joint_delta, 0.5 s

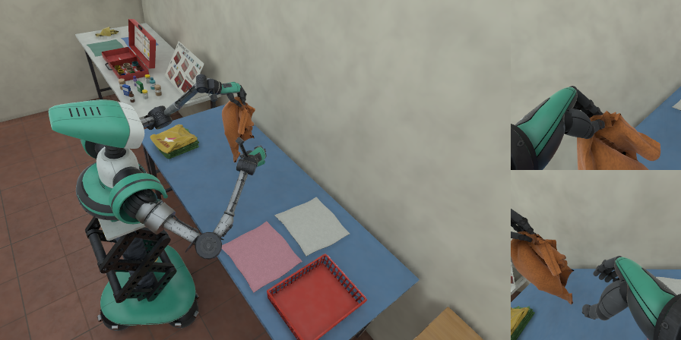R joints 56 59 -34 108 82 -53 57, 551 -151 408, 10 78 -62, 99 -6 9, 62, tips 15 8 125, 21 86 126, 4 86 125, -12 86 122, -28 88 109. L joints 80 18 -35 89 31 -80 26, 641 65 520, 48 -12 -87, -84 22 -49, 2, tips 16 -35 125, 22 -53 127, 3 -52 127, -12 -48 122, -28 -49 109. Torso joints 305. Base. Camera -109 -1048 1395, 44 56 -70, 83 -56 7

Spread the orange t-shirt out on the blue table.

R410486510552372646689501t500500500i500500500m500500500r500500500l500500500 L499500500501500500500498t505458477i497526487m502514492r500501499l500500500
